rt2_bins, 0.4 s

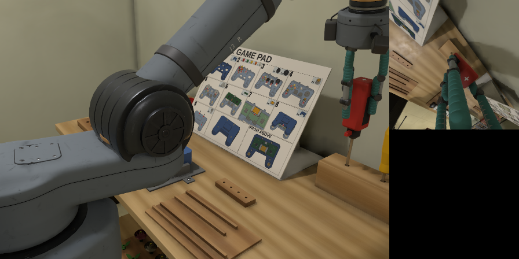R 673 -239 220, 13 -4 -99, 95 -30 14, 49. Base. Camera -113 -379 486, 75 53 -41, 58 -82 0

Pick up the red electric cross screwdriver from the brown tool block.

0 105 172 152 128 128 128 236 128 128 128
